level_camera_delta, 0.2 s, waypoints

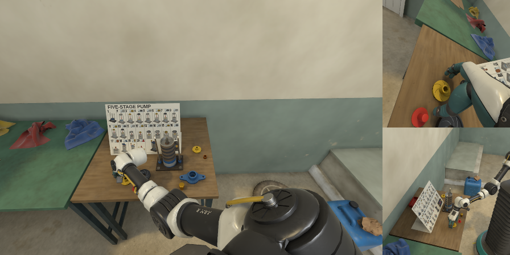R -335 732 448, 0 100 0, -95 0 31, 83, tips 15 -2 124, 24 96 125, 7 96 125, -10 40 63, -22 40 57. Base. Head -42 41. Camera 756, 0 65 76, 100 0 0

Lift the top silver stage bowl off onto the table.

R500499500500500500501t500499500i500500500m500501500r500500502l500500501 B500500500
